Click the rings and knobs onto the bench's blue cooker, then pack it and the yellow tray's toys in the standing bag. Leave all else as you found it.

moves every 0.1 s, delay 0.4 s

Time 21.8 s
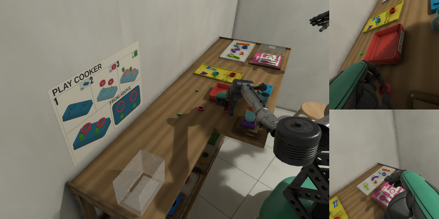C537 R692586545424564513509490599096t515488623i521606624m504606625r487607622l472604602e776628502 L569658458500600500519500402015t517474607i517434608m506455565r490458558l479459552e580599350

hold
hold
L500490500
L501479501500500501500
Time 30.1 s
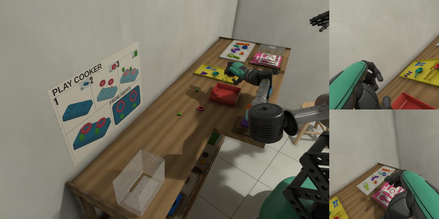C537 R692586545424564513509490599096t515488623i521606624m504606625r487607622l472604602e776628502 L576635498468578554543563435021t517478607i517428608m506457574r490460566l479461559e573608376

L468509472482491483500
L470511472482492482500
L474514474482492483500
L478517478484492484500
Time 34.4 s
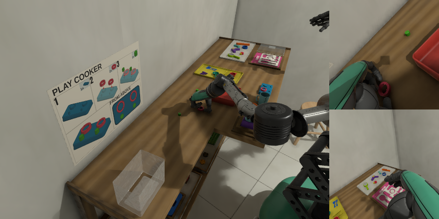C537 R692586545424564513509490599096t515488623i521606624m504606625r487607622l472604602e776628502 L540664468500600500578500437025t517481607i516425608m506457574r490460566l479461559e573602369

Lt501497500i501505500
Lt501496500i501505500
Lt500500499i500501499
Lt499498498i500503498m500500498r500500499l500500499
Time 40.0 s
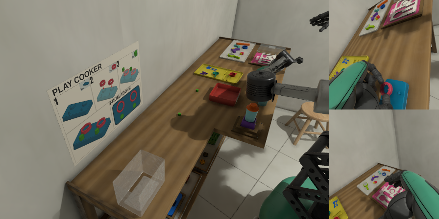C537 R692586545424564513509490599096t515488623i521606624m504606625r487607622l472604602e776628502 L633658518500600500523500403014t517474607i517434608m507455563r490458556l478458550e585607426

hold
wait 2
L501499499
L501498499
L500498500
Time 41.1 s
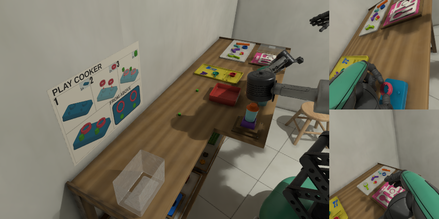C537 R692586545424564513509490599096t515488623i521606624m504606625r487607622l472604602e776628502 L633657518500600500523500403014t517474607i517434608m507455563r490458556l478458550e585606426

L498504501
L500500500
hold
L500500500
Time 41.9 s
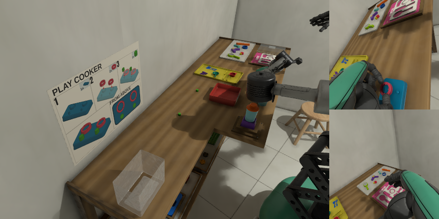C537 R692586545424564513509490599096t515488623i521606624m504606625r487607622l472604602e776628502 L632659519500600500523500403014t517473607i517434608m507455563r490458556l478458550e585607427

L499498500
L499498500
L498499501
L497501501t499495498i502509496r500499500
L497503502
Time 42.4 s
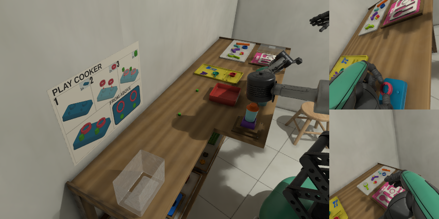C537 R692586545424564513509490599096t515488623i521606624m504606625r487607622l472604602e776628502 L632658519500600500523500403014t517473607i517434608m507455563r490458556l478458550e585607426

L498504502
L500500499
L500499499
hold
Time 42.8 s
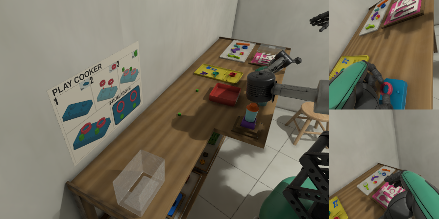C537 R692586545424564513509490599096t515488623i521606624m504606625r487607622l472604602e776628502 L631658519500600500523500403014t517474607i517434608m507455563r490458556l478458550e585607426

hold
hold
hold
L500501500t499493496i501510495l500500501
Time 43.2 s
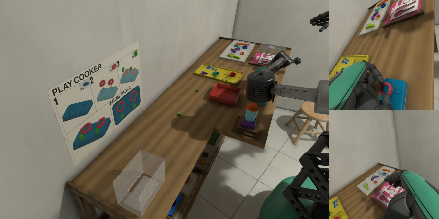C537 R692586545424564513509490599096t515488623i521606624m504606625r487607622l472604602e776628502 L631658519500600500523500403014t517474607i518435608m507455563r490457556l478458550e585607426

L499503501t500487494i503515492m500500501r500500501
L499506501t501483492i504519489
L500508500m500499500r499500500
L500509499
L500509499m500500499
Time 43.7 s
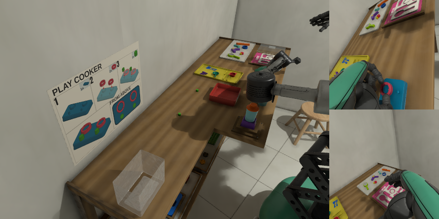C537 R692586545424564513509490599096t515488623i521606624m504606625r487607622l472604602e776628502 L631658519500600500523500403014t517474607i517435608m507455563r490457556l478458551e585607426

L500510499
hold
L499510500
hold
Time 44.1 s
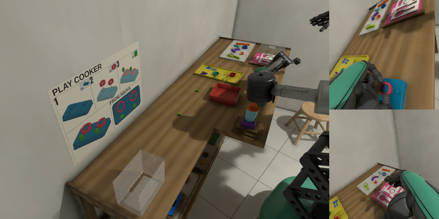C537 R692586544424564513509490599096t515488623i521606624m504606625r487607622l472604602e776628502 L631659520500600501523501403014t517473606i517434608m507455563r489457557l478458551e585608426

hold
L499501500t501491497i502510496
Lt499500500i500501500
L500500500t500501500i500499500
L501499499t500502500i500498500
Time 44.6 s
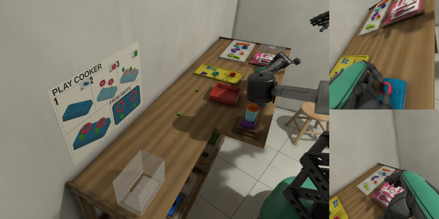C537 R692586544424564514509489599096t515488623i521606624m504606625r487607622l472604602e776628502 L631659520500600501523501403014t517473606i517434608m507455563r489457557l478458551e585608426

L500495499t500503501i500498500
L500490500t499504500i499497500m500500501
L498480500i499495500m500501505r500500503l501502502
L495472499501500500500m500500506r500500504l500501503
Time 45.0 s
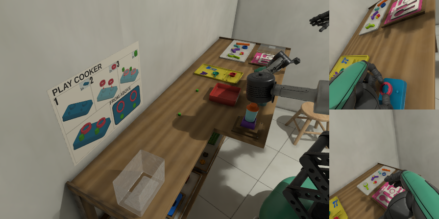C537 R692586545424564513509490599096t515488623i521606624m504606625r487607622l472604602e776628502 L631659520500600500523500403015t517474606i517433608m507455563r489457557l478458551e585608426

L487469497506498501500i500498499m500500506r500500504l501502506
L479470495513496503500m500500506r501502506e485490478
L469475493520495504500m500501505r501502504l500500503
L463482491524494505500r500502503l500500502
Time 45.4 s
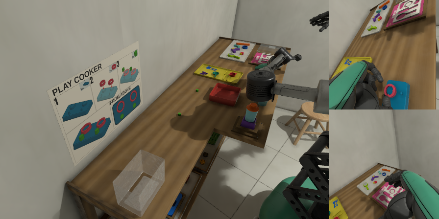C537 R692586545424564513509490599096t515488623i521606624m504606625r487607622l472604602e776628502 L630651519500600501523501403021t516478606i517428608m507456567r489458559l478460553e584605426

L460487491525493506500r500500502
L459490491524493506500
L455493491522492507500r500500501l501500501e493513460
L450495491518491507500
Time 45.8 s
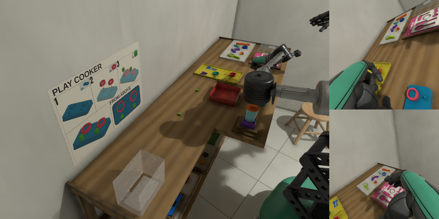C537 R692586545424564513509490599096t515488623i521606624m504606625r487607622l472604602e776628502 L617640518493596527529528408021t516478606i517428607m507457574r490460565l478461558e577604412

L447498491512491506500
L445501492506491504500
L444502494497491499500e497492487
L445504495488491494500e496481496
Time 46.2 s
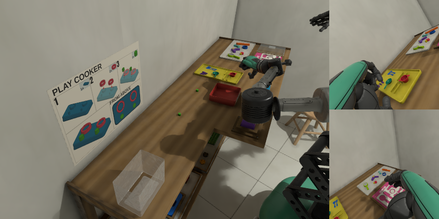C537 R692586545424564513509490599096t515488623i521606624m504606625r487607622l472604602e776628502 L600636516482583552534555424021t516478606i517428607m507457574r490460566l479461559e574608399

L448506496483492491500
L452507497481492489500
L455510498479493487500
L457512498478493485500
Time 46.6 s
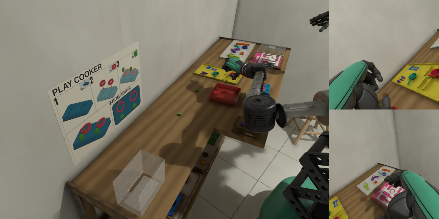C537 R692586544424564513509490599096t515488623i521606624m504606625r487607622l472604602e776628502 L576636513474582552542558430021t516478606i517428607m507457574r490460566l479461560e573609389

L462514498478493484500
L470516499480494486500
L479522499488497491500
L485528498
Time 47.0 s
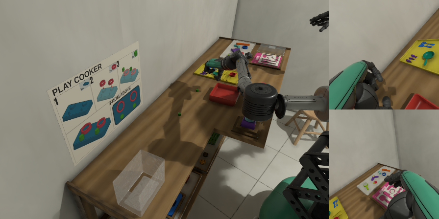C537 R692586545424564513509490599096t515488623i521606624m504606625r487607622l472604602e776628502 L555640511485596523558527423021t516478606i517428607m507457574r490460566l479461560e572601394

L491526498e501507502
L497518499
L500509500
hold
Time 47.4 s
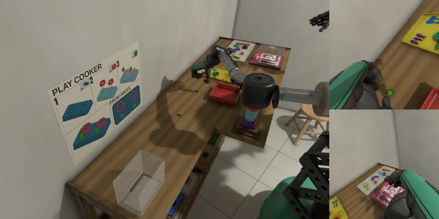C537 R692586545424564513509490599096t515488623i521606624m504606625r487607622l472604602e776628502 L544649509502600499566498425021t516478606i517428607m507457574r490460566l479461560e575599407

hold
hold
Lt500498500i500502500
L500501499
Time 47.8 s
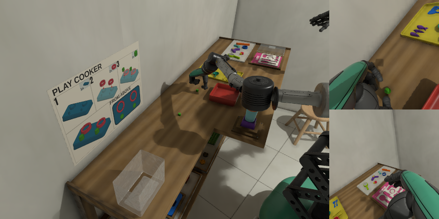C537 R692586545424564513509490599096t515488623i521606624m504606625r487607622l472604602e776628502 L543656509501600499566499425021t516478606i517428607m507457574r490460566l479461560e575602407

L499502499t501492499i501507498m500500498r500500498l500500498
L498504499t500497500i500503500m500500501r500500499l500500501
L498505500t501495499i501505499m500500499r500500499l500500499
L498505500t500502501i500499501m500500501r500500501l500500501
L497504499500500501500t501500500i500502500
L498504499t500502501i500498501
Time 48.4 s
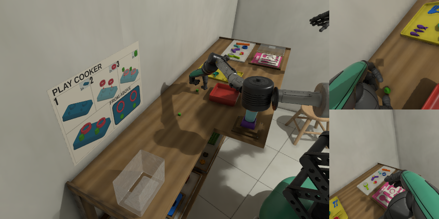C537 R692586545424564513509490599096t515488623i521606624m504606625r487607622l472604602e776628502 L542657509501600500566499425014t517474606i517433606m507457573r490460565l479461559e575602407

L498505499i500498501
L499505500
L499505500
L499505500
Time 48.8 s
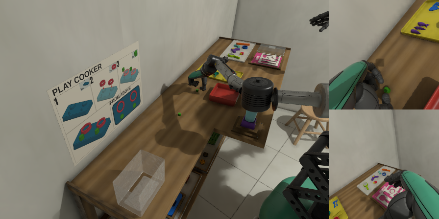C537 R692586545424564513509490599096t515488623i521606624m504606625r487607622l472604602e776628502 L541659509500600499566499425013t517473606i518434607m507457574r490460566l479461559e575603407

L499505499
L500505499
L500505499
L500505500
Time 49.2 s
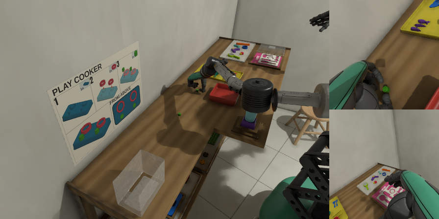C537 R692586545424564513509490599096t515488623i521606624m504606625r487607622l472604602e776628502 L541661509500600499566500425015t517474606i518432608m507457574r490460566l478461560e575604407

L500505500
L500500500
Li499499501
hold
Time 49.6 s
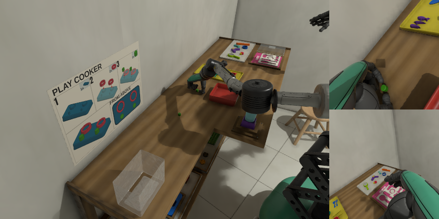C537 R692586545424564513509490599096t515488623i521606624m504606625r487607622l472604602e776628502 L540663509500600500566500425015t517474606i518432608m507457574r490460566l478461560e576605408

hold
hold
hold
L500498500t500499500i500500501
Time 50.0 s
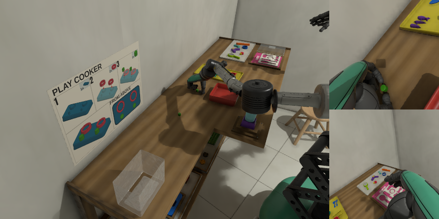C537 R692586545424564513509490599096t515488623i521606624m504606625r487607622l472604602e776628502 L540663509500600500566500425015t517474606i517432607m507457574r490460566l478461560e576605408

L500496500t500495500i500504501
Li501505500
Li501506500
Lt500498500i501506500
Li500505500
Lt500498500i500506500
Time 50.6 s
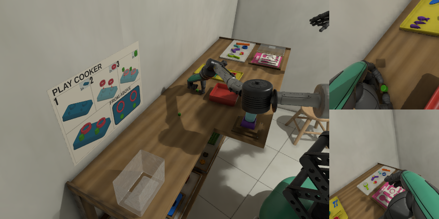C537 R692586545424564513509490599096t515488623i521606624m504606625r487607622l472604602e776628502 L540662509500600499566500425011t517471606i517434608m507457574r490460566l478461560e576605408

Lt500497500i501506500
Lt500500499i500501499
Lt501498498i501503497m500500499r500500499l500500499
L501500499t501494497i501505496m500500497r500500497l501500497
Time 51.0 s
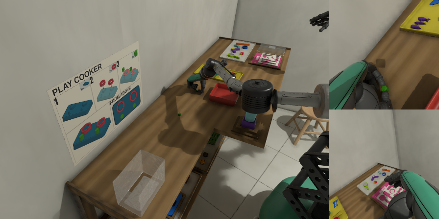C537 R692586545424564513509490599096t515488623i521606624m504606625r487607622l472604602e776628502 L540662509500600499566500425005t517468607i518441608m507457574r490460566l478461560e576605408

L500496499t501494497
L500490500t500494497i501507497m500500497r500500497l501499497
L502481501t500493497m500500497r500500497l501500497
L505474500501500501500t500494497m500500497l500500498
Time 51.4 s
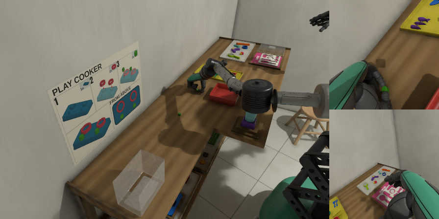C537 R692586545424564513509490599096t515488623i521606624m504606625r487607622l472604602e776628502 L540662509500600500566500425003t518468606i519443608m507457573r490460565l478461559e575605407

L514470500505503503500i502508496m500500497r500500497l500500498
L525472500508506506500
L537479501512509510500m500500497r500499497l500499498
L546487501516512513500e495502470
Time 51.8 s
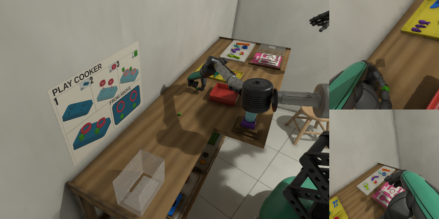C537 R692586545424564513509490599096t515488623i521606624m504606625r487607622l472604602e776628502 L541658509500600500566500425002t518466606i518443608m507456570r490460562l479460556e575604407

L551492501517513513500m500500497l500499498
L552494502515513511500m500499498r500499499
L552495503512513508500
L553497503509513506500
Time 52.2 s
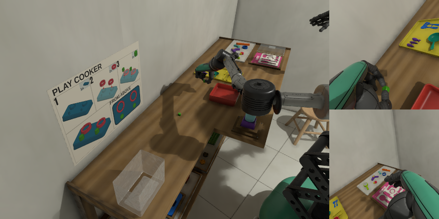C537 R692586545424564513509490599096t515488623i521606624m504606625r487607622l472604602e776628502 L553646510489598515557519420002t518466606i519443608m507456566r490459558l479460553e572602395

L553498503506513505500m500499499r499499499l500499499e501507501
L552499504504513503500e501504506
L551500505499513500500e501499513
L552501506494513498500e501494520
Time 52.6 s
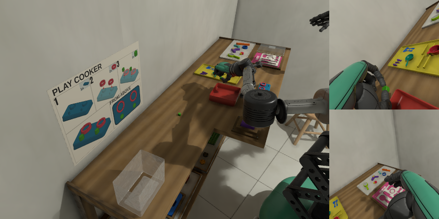C537 R692586545424564513509490599096t515488623i521606624m504606625r487607622l472604602e776628502 L575644511479590538536543417002t518466606i520443608m507456563r490458557l478459551e572606389

L551500506490513498500
L550500506488513498500
L550499507484513497500
L549498507480513496500
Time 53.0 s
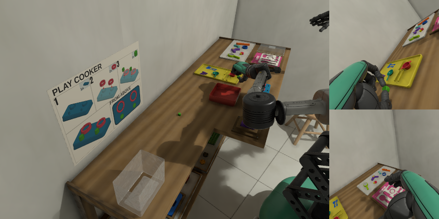C537 R692586545424564513509490599096t515488623i521606624m504606625r487607622l472604602e776628502 L595643513483588544520547414003t518466606i520443608m507455562r490458556l478458551e573607392

L544499507477514496500
L539503506478513496500
L531511504486508497500e514493529
L521518502494504498500
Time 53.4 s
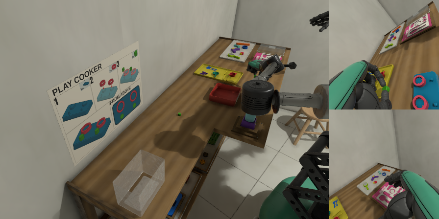C537 R692586545424564513509490599096t515488623i521606624m504606625r487607622l472604602e776628502 L617644515493595529504530405003t518466606i520443608m507455562r490458556l478458551e574602406

L510519501
L503516500
L500509499
L500503499
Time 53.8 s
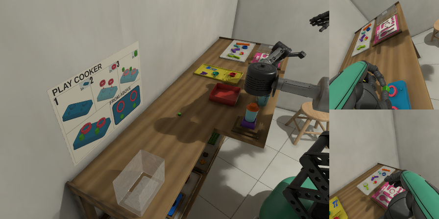C537 R692586545424564513509490599096t515488623i521606624m504606625r487607622l472604602e776628502 L635648516500600500488500401003t518466606i520443608m507455562r490458556l478458551e582597423

hold
hold
L500500500
L501502500
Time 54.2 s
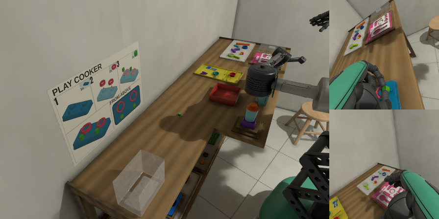C537 R692586545424564513509490599096t515488623i521606624m504606625r487607622l472604602e776628502 L637653516501600500487500401003t518466606i520443608m507455562r490458556l478458551e582599424

L502504500
L502505500
L502505500
L501504500
